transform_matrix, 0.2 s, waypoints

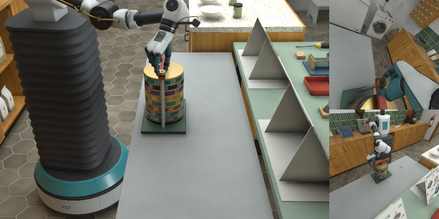R 575 -403 270, 0 0 -100, -46 -89 0, 13, tips 17 28 124, 15 66 126, 7 45 63, -10 43 56, -22 41 51. Base. Camera 831 -1593 878, -17 83 -54, 98 19 -2
matrix: 0.890 -0.455 -0.002 0.575 -0.455 -0.890 0.004 -0.403 -0.004 -0.003 -1.000 0.270; gripper: 0.013; thumb: 0.017 0.028 0.124; index: 0.015 0.066 0.126; middle: 0.007 0.045 0.063; ring: -0.010 0.043 0.056; little: -0.022 0.041 0.051
base: 0.000 0.000 0.000

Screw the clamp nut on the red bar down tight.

matrix: 0.919 -0.391 0.046 0.575 -0.392 -0.920 0.016 -0.403 0.036 -0.033 -0.999 0.270; gripper: 0.016; thumb: 0.017 0.025 0.124; index: 0.015 0.069 0.126; ring: -0.010 0.043 0.057; little: -0.021 0.041 0.052
